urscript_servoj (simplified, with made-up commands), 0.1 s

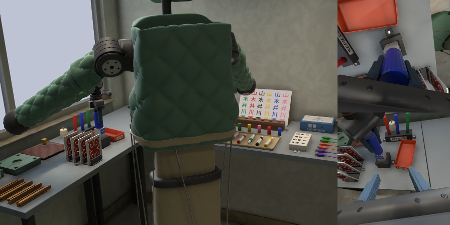R joints 54 36 -80 131 34 -56 -145, 569 103 231, 37 66 -65, 87 -49 0, 66. L joints 30 54 -42 124 60 -101 158, 597 295 159, 0 0 -100, -96 -27 0, 45. Torso joints 874. Base. Camera -1462 374 771, 93 -22 -28, -24 -97 -5
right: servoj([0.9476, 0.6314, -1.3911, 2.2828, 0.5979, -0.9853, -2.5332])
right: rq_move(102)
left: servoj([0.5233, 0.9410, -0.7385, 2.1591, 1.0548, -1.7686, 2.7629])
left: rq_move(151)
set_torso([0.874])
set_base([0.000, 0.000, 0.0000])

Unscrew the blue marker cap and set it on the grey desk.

left: servoj([0.5014, 0.9256, -0.7080, 2.1592, 1.0447, -1.7870, 2.9358])
left: rq_move(93)
set_base([0.000, 0.000, -0.0002])
